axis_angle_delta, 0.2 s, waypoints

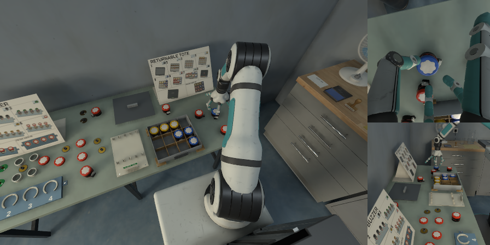R 594 -263 873, 0 0 -100, -48 88 1, 61, tips 0 -39 147, 108 -35 133, 23 31 147, -22 31 147, -113 -36 129. Base. Camera 12 161 1687, 54 -19 -82, -33 -95 0

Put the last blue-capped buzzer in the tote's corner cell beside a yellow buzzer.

position: 0.1 0.0 -1.1; rotation: -0.74 -0.31 0.60 0.8; gripper: 6.1; thumb: 0.0 0.0 0.0; index: 0.4 -0.1 -0.4; middle: 0.0 0.0 0.0; ring: 0.0 0.0 0.0; little: 0.1 0.0 0.0
base: 0.0 0.0 0.0
